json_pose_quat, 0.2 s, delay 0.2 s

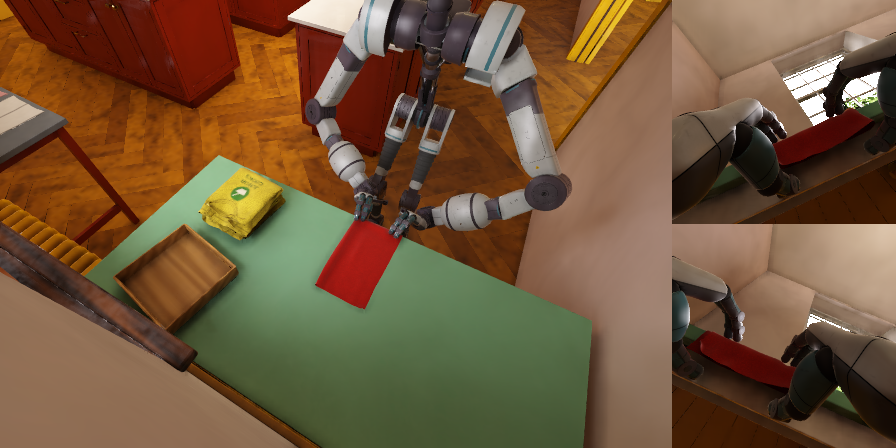R 553 13 -19, 96 24 -14, 14 3 99, 72, tips 21 12 153, 30 104 154, 6 104 155. L 552 150 -19, 96 -24 -14, -13 3 -99, 72, tips 21 -12 153, 30 -104 154, 6 -105 155. Base. Camera 1228 254 974, -51 -26 -82, -49 87 2
{"right": {"position": [0.553, 0.013, -0.019], "rotation": [0.401, 0.465, 0.594, 0.520], "gripper": 0.072, "thumb": [0.021, 0.012, 0.153], "index": [0.030, 0.104, 0.154], "middle": [0.006, 0.104, 0.155]}, "left": {"position": [0.552, 0.150, -0.019], "rotation": [0.404, -0.466, 0.593, -0.517], "gripper": 0.072, "thumb": [0.021, -0.012, 0.153], "index": [0.030, -0.104, 0.154], "middle": [0.006, -0.105, 0.155]}, "base": [0.000, 0.000, 0.000]}

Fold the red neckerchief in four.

{"right": {"position": [0.553, 0.013, -0.009], "rotation": [0.402, 0.464, 0.593, 0.521], "thumb": [0.022, 0.012, 0.153], "middle": [0.006, 0.104, 0.154]}, "left": {"position": [0.553, 0.149, -0.009], "rotation": [0.405, -0.465, 0.592, -0.519], "index": [0.030, -0.103, 0.154]}}
